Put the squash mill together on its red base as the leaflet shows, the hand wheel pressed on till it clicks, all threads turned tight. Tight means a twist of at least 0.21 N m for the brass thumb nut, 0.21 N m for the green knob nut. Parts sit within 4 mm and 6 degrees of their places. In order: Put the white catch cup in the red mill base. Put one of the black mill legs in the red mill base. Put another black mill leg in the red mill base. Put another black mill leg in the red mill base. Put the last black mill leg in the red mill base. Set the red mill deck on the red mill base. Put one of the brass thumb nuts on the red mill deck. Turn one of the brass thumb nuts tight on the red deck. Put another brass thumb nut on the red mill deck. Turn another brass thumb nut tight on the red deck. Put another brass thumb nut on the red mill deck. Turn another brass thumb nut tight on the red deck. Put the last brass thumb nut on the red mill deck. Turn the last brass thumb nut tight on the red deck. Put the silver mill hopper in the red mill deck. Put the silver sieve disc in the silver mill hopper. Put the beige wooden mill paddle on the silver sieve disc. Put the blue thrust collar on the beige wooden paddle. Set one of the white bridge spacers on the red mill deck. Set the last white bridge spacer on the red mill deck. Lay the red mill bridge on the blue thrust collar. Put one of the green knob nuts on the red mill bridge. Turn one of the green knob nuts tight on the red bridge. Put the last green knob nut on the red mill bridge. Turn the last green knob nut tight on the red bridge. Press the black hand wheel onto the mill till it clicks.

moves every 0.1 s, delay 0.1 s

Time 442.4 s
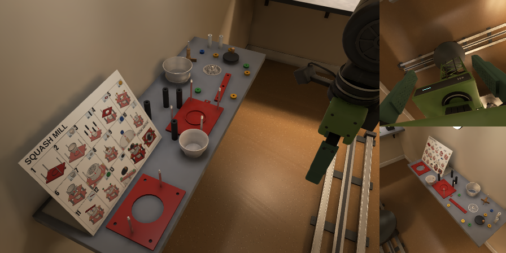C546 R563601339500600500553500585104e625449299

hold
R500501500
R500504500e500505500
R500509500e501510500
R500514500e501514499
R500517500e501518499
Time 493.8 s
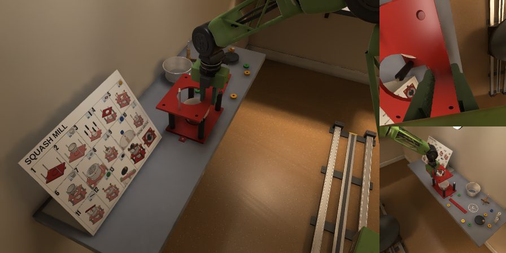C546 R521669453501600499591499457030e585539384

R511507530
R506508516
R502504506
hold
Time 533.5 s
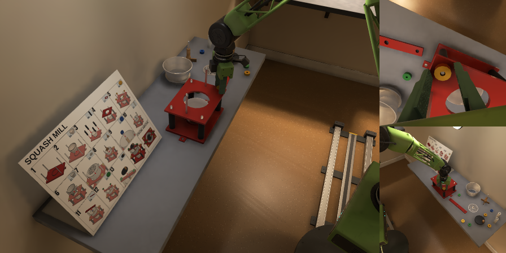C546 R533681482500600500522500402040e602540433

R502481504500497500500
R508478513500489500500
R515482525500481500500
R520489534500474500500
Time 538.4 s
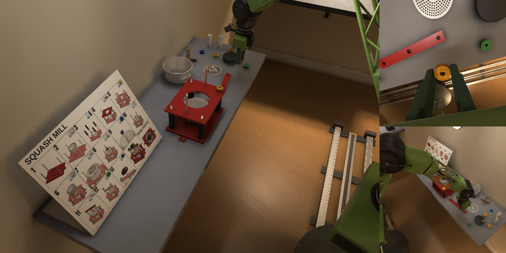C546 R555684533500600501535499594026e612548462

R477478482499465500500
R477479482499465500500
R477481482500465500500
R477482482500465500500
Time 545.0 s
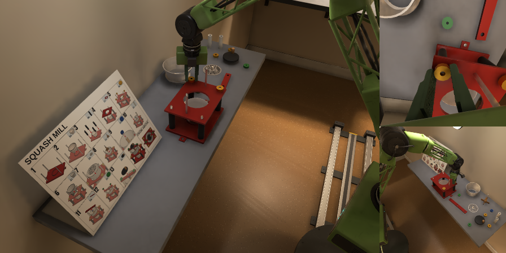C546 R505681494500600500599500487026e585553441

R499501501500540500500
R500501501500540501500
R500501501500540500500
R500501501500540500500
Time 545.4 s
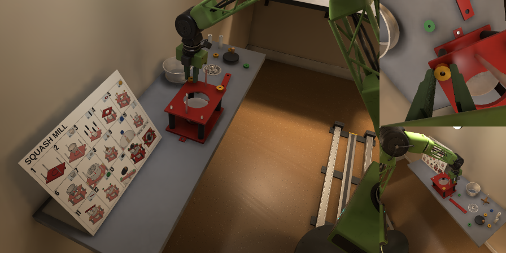C546 R505681494500600500574500432026e585553442

R500501501501540500500
R500501501500540500500
R500501501500540500500
R500501501501541500500
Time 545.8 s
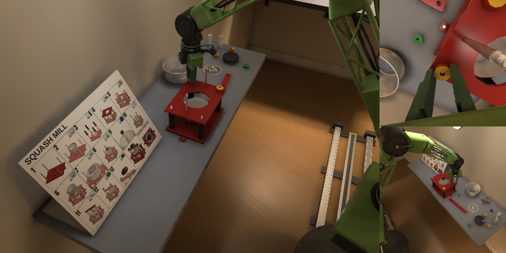C546 R505681494500600500522500402026e585553442

R500501501500541500500
R500501500500535500500
R500501501501519500500
R500501500500506500500
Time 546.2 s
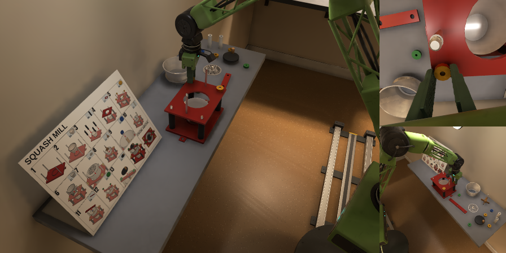C546 R505681494500600500468500405026e585553442

hold
hold
R500501501500499500510
R500501500500495500509
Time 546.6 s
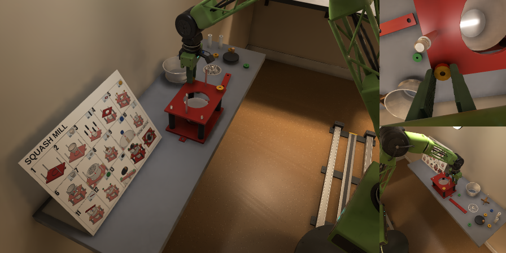C546 R505681494500600500466500406026e585553442

R500501500501481500500
R500500500501467500500
R500499500500461500500
R500500500500460500500
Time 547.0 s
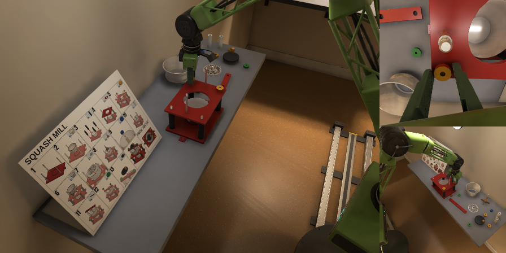C546 R505681494500600500500500400035e585553442

R500500500500460500500
R500499500500461500500
R500500500500461500500
R500500500500460500500
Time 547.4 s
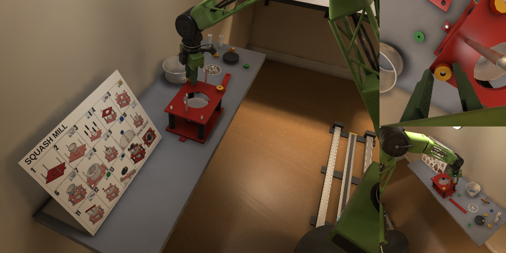C546 R505681494500600500557500418035e585553442

R500500500500460500500
R500500500500460500500
R500500500500460500500
R500500500500460500500
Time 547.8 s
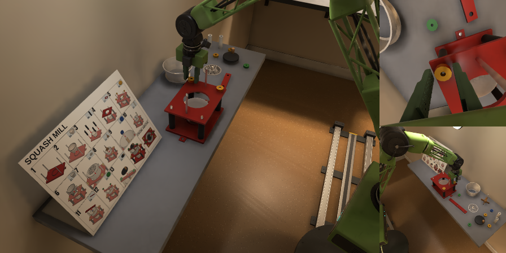C546 R505681494500600500594500465035e585553442

R500500500500461500500
R500500500500461500500
R500500500500460500500
R500500500500460500500
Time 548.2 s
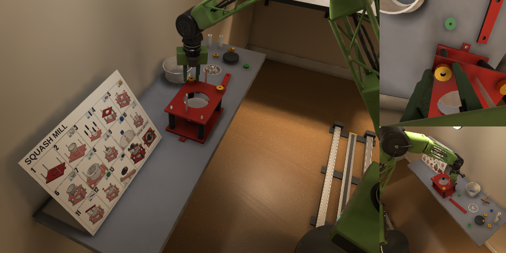C546 R505681494499600500597500525035e585553442

R500500500500460500500
R500500500500460500500
R500499500500460500500
R500499500500460500500
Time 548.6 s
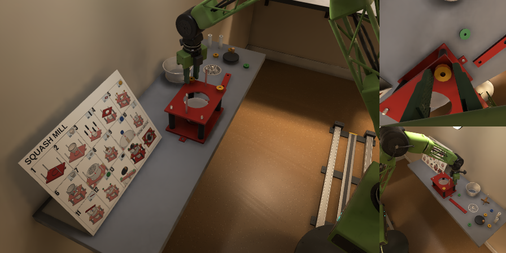C546 R505681494499600500565501576035e585553442

R500500500500461500500
R500500500500461500500
R500500500500460500500
R500500500500460500500
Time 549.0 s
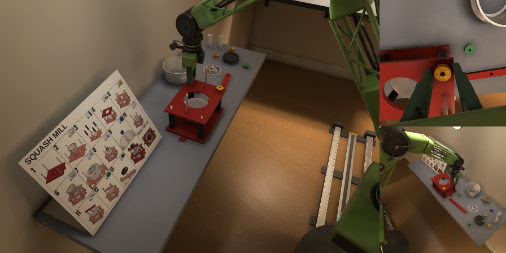C546 R505681494499600499511501599035e585553442

R500500500500460500500
R500500500501460500500
R500500500501460500500
R500500500500460500500
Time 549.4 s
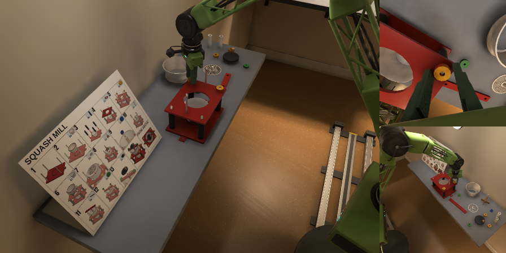C546 R505681494500600500452500587035e585553442

R500500500500461500500
R500500500500461500500
R500500500500460500500
R500500500500460500500
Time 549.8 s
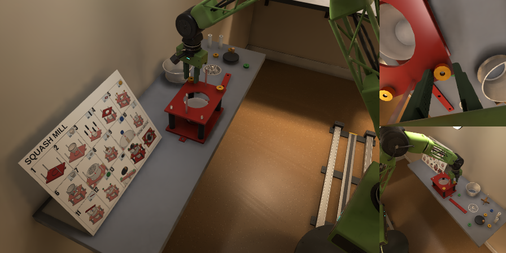C546 R505681494500600500410500544035e585553442

R500499500500460500500
R500500500500470500500
R500500500500487500500
R500500500500498500465
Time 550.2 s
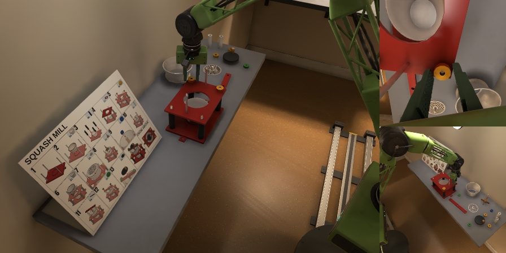C546 R505681494500600500400500497035e585553442

hold
R500500500500510500500
R500500500500526500500
R500500500500536500500
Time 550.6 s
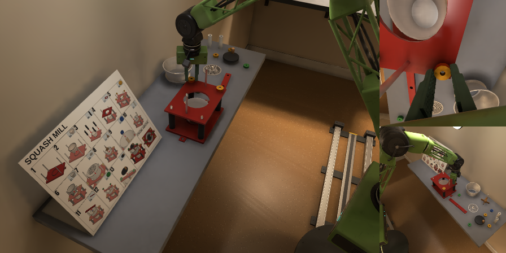C546 R505681494500600500400500508026e585553442

R499500500500539500500
R499500500500540500500
R499500500500540500500
R499500500500540500500
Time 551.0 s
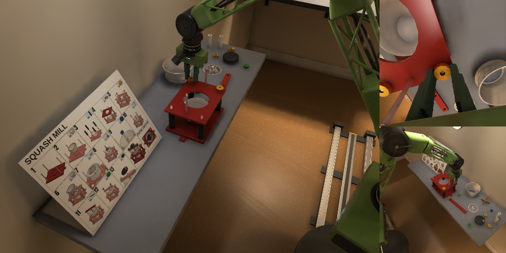C546 R505681494500600500422500562026e585553442

R499500500500540500500
R499500500500540500500
R499500500500540500500
R499500500500539500500
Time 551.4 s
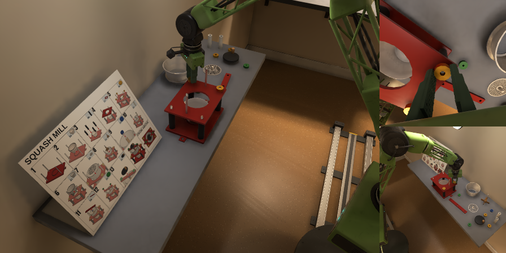C546 R506681494500600500472500596026e585553442

R499500500500539500500
R499500500500540500500
R499500500500540500500
R499500500500540500500
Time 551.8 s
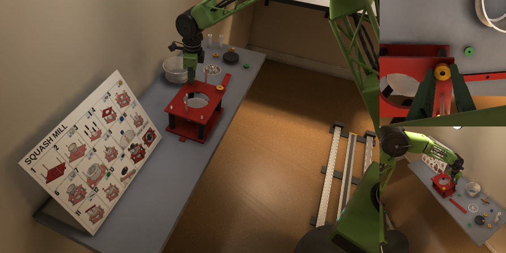C546 R506681494500600500531500595026e585553442

R499500500500540501500
R499500501500540501500
R499500501500540500500
R499500501500540500500
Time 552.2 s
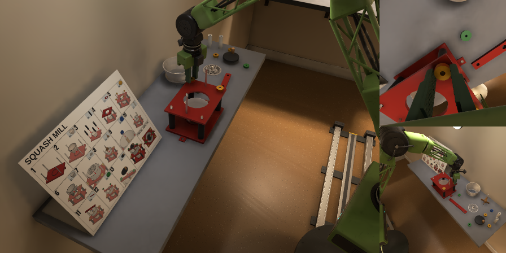C546 R505681494500600500580500560026e585553442

R499500500500540500500
R500500500500540500500
R500500500500540501500
R500500500500539500500
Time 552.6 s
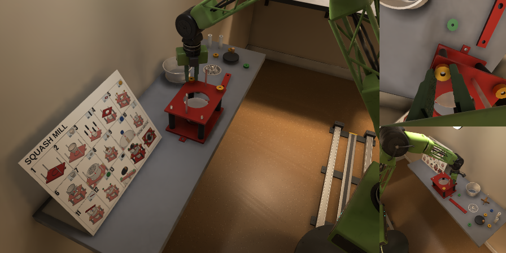C546 R505681495500600500600500504025e585553442

R499500500500539500500
R499500500500540500500
R499500500500540500500
R499500500500540500500
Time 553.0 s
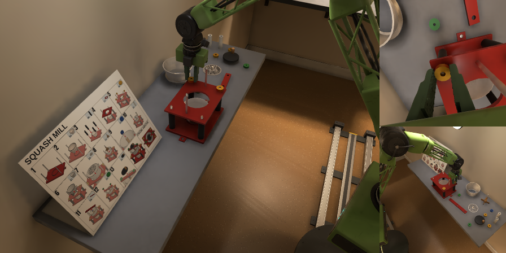C546 R505681494500600500584500446025e585553442

R499500500500540500500
R499500500500540500500
R499500500500540500500
R499500500500540500500
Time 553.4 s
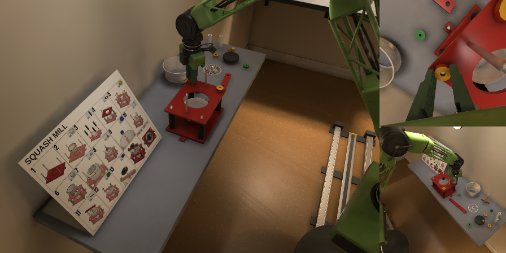C546 R506681494500600500538500408025e585553442

R499500500500540500500
R499500500500540500500
R499500500500537500500
R499500500500523500500
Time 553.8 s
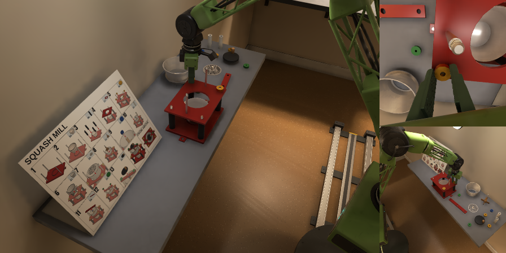C546 R506681494500600500479500402025e585553442

hold
hold
hold
R499500501500499500510
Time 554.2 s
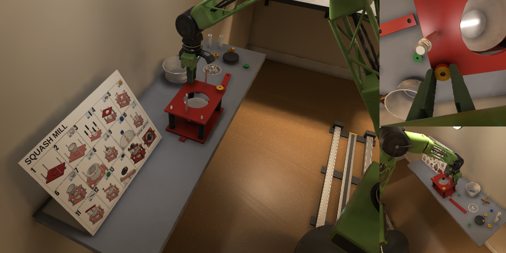C546 R506681494500600500466500406025e585553442

R499500501500496500500
R499500500500481500500
R500500500500466500500
R500500500500460500500
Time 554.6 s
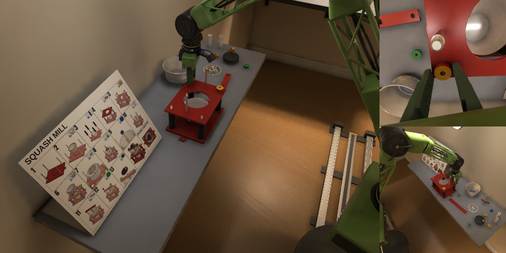C546 R505681494500600500493500400035e585553442

R500500500500460500500
R500500500500460500500
R500500500500460500500
R500500500500460500500
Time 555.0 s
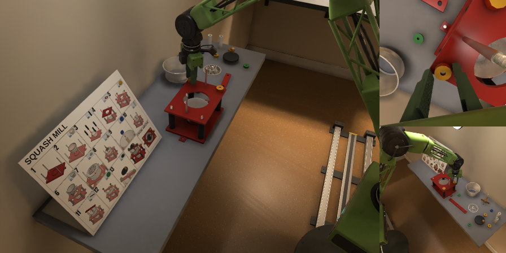C546 R505681494500600500551500414035e585553442

R500500500500459500500
R500500500500459500500
R500500500500460500500
R500500500500460500500
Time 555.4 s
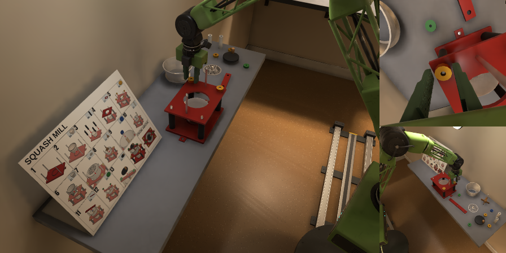C546 R505681494500600501592500460035e585553442

R500500500500460500500
R500500500500460500500
R500500500500460500500
R500500500500460500500
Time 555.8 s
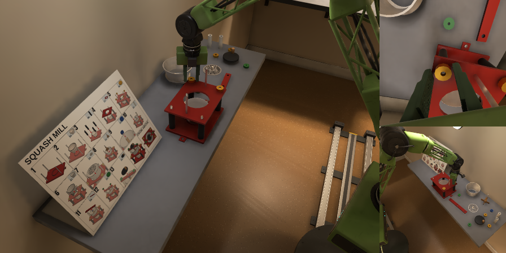C546 R505681494500600501598500520035e585553442

R500500500500459500500
R500500500500459500500
R500500500500460500500
R500500500500460500500
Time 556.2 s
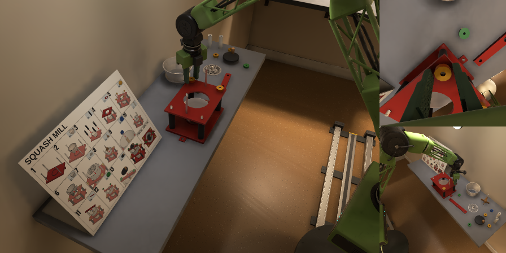C546 R505681494499600500568500573035e585553442

R500500500500460500500
R500500500500460500500
R500500500500460500500
R500500500500459500500
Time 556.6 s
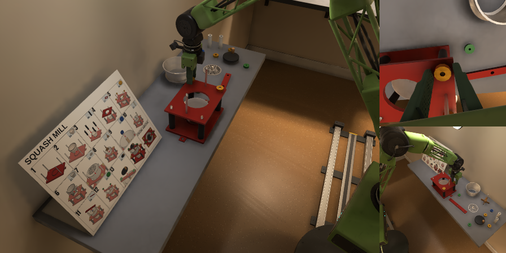C546 R505681494499600500514500599035e585553442

R500500500500459499500
R500500500500460499500
R500500500500460500500
R500500500500460500500
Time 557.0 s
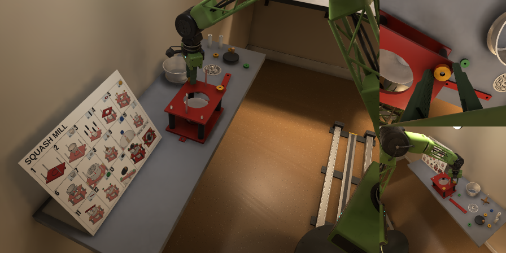C546 R505681494500600500454500589035e585553442

R500500500500460500500
R500500500500460500500
R500500500500459500500
R500500500500459500500
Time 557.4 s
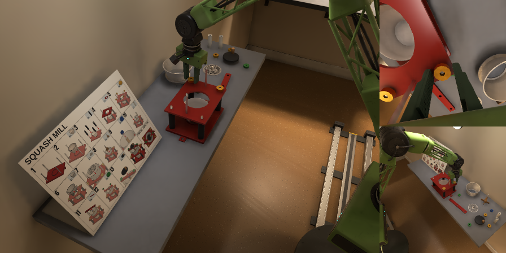C546 R505681494500600500411500546035e585553442

R500500500500460500500
R500500500500460500500
R500500500500460500500
R500500500500460500500
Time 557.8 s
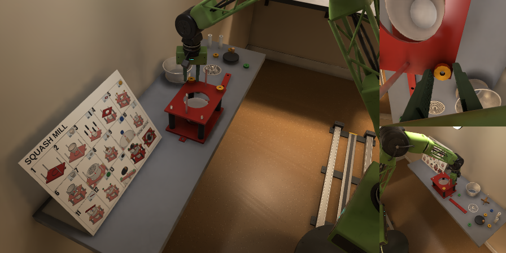C546 R505681494501600500401501486035e585553442

R500499500500468500500
R500500500500484500500
R500500500500497500465
hold
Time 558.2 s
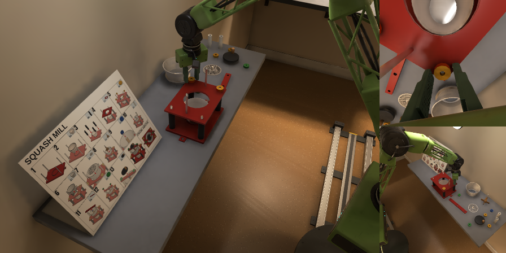C546 R505681494501600500409501458035e585553442

R500500500500509500500
R500500500500524500500
R500500500500536500500
R500500500500540500500
